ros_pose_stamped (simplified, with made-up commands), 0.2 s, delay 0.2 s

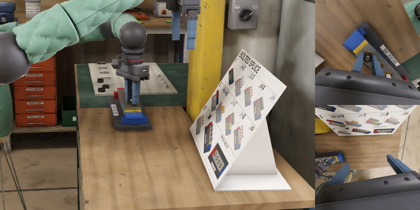R 604 -713 332, 0 0 -100, 0 -100 0, 110. L 549 -398 79, 0 0 -100, -46 89 0, 23. Camera 164 -1978 581, 27 91 -30, 96 -28 3
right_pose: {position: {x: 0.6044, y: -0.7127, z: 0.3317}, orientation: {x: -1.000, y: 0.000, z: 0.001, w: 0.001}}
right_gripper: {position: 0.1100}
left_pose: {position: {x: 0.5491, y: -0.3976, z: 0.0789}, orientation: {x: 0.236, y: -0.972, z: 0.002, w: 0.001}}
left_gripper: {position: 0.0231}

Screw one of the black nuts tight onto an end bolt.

right_pose: {position: {x: 0.6044, y: -0.7126, z: 0.3317}, orientation: {x: -1.000, y: 0.000, z: 0.002, w: 0.000}}
left_pose: {position: {x: 0.5485, y: -0.3973, z: 0.0793}, orientation: {x: -0.196, y: -0.981, z: -0.002, w: 0.000}}
left_gripper: {position: 0.0000}
